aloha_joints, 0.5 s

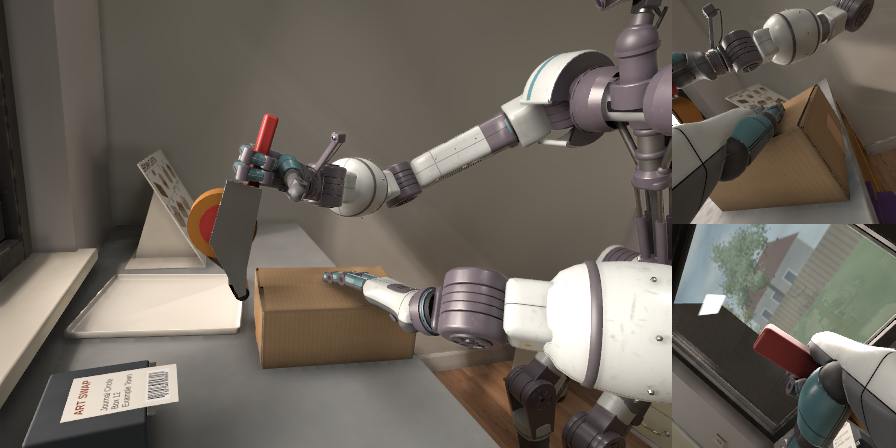R joints 74 30 -56 90 145 7 -9, 885 60 1100, 24 97 4, 95 -25 19, 30, tips 3 -3 151, 29 46 83, 8 49 79. L joints 68 49 -64 97 110 -33 -58, 693 78 816, 14 -41 -90, -29 85 -44, 33, tips 67 -130 92, 38 -177 119, 6 -190 126. Torso joints 467. Base. Camera 972 653 1177, -32 -91 -25, -95 32 7
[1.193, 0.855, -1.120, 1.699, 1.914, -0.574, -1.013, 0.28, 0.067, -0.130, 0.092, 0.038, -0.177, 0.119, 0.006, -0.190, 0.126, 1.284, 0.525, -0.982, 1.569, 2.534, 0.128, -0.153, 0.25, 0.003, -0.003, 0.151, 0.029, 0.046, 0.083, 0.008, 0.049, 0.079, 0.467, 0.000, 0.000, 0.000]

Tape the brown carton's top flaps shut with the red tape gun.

[1.222, 0.854, -1.158, 1.694, 1.861, -0.578, -0.956, 0.16, 0.067, -0.129, 0.093, 0.037, -0.173, 0.124, 0.006, -0.181, 0.135, 1.421, 0.576, -1.215, 1.539, 2.602, 0.203, 0.039, 0.27, 0.003, -0.004, 0.151, 0.029, 0.048, 0.079, 0.008, 0.051, 0.078, 0.467, 0.000, 0.000, 0.000]
